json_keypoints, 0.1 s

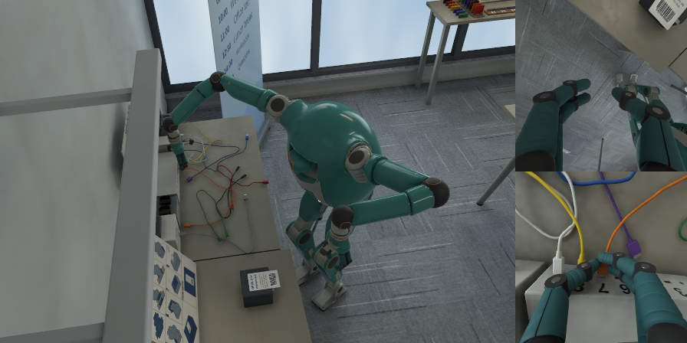R 424 -556 797, -3 14 -99, 30 95 12, 2, tips 0 -9 144, 12 4 142, -12 17 148. L 361 405 986, 1 -5 -100, 1 -100 5, 30, tips 0 24 145, 12 -23 146, -12 -23 146. Base. Camera 1098 1029 2312, -42 -59 -69, -79 61 -5
{"right": {"points": [427.5, -572.4, 915.5, 420.9, -566.6, 795.3, 427.5, -545.3, 798.1], "thumb": [0.0, -9.1, 144.4], "index": [11.5, 3.9, 142.1], "middle": [-11.5, 17.1, 148.0]}, "left": {"points": [359.7, 410.8, 1105.6, 360.8, 379.7, 987.0, 360.4, 429.7, 984.5], "thumb": [0.0, 24.3, 145.4], "index": [11.5, -22.9, 146.5], "middle": [-11.5, -22.9, 146.4]}, "base": [0.0, 0.0, 0.000]}

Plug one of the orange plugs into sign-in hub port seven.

{"right": {"points": [424.4, -572.2, 919.3, 422.9, -567.6, 799.0, 428.5, -548.5, 801.3], "thumb": [0.0, 2.7, 138.5], "index": [11.5, 3.6, 142.4], "middle": [-11.5, 0.1, 141.3]}, "left": {"points": [360.2, 410.6, 1105.5, 361.2, 379.5, 986.9, 360.9, 429.5, 984.4], "thumb": [0.0, 24.1, 145.3], "index": [11.5, -22.9, 146.4], "middle": [-11.5, -23.6, 146.2]}, "base": [0.2, -0.1, 0.000]}
